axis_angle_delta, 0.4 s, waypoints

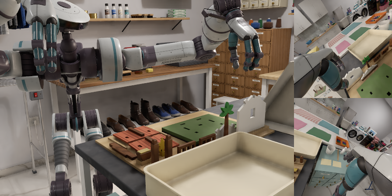R 778 -43 321, 0 0 -100, 100 0 0, 119, tips 21 -14 152, 30 130 154, 6 130 155. L 632 592 257, 1 0 -100, -99 -17 -1, 37, tips 22 -28 153, 30 -86 155, 6 -86 155. Camera 1518 12 396, -94 24 -24, 26 97 -3

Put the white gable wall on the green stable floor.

right position: 0.0 0.0 0.0
left position: 2.0 0.5 -2.5; rotation: -0.02 -0.11 0.99 4.4; gripper: 3.3; thumb: 0.0 -0.3 0.0; index: 0.0 0.4 0.0; middle: 0.0 0.2 0.0
